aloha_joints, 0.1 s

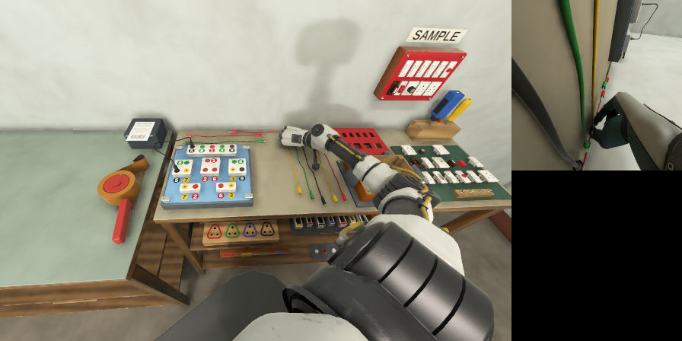R joints 4 62 78 109 -25 -119, 528 -596 11, 72 -45 -53, 55 83 4, 0, tips 15 38 124, 16 55 125, 6 44 68, -10 41 60, -22 40 55. Torso joints 284. Base. Head -38 46. Camera 94 -55 578, 48 -42 -77, -61 -79 5
[0.067, 1.084, 1.362, 1.905, -0.436, -2.080, 0.00, 0.015, 0.038, 0.124, 0.016, 0.055, 0.125, 0.006, 0.044, 0.068, -0.010, 0.041, 0.060, -0.022, 0.040, 0.055, 0.284, 0.000, 0.000, 0.000, -0.662, 0.806]

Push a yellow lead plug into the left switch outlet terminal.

[0.074, 1.081, 1.360, 1.867, -0.454, -2.040, 0.00, 0.016, 0.042, 0.123, 0.017, 0.052, 0.124, 0.006, 0.044, 0.067, -0.010, 0.041, 0.060, -0.021, 0.041, 0.054, 0.284, 0.000, 0.000, 0.000, -0.662, 0.806]
